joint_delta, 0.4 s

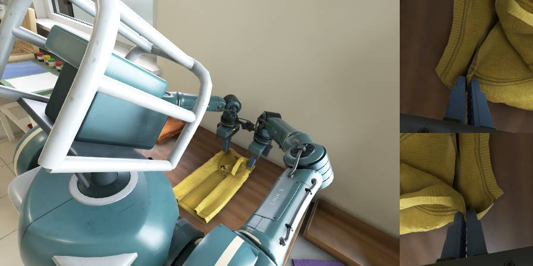R joints 106 7 -123 53 -55 73 126, 597 -66 43, 2 7 -100, 100 2 2, 4. L joints 94 10 -95 53 -84 83 134, 604 60 44, 6 -7 -100, -100 -1 -6, 5. Torso joints 264. Base. Camera -99 -248 614, 70 45 -56, 60 -79 12

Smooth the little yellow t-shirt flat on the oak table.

R441456507377518555442502 L473454499398513515444501
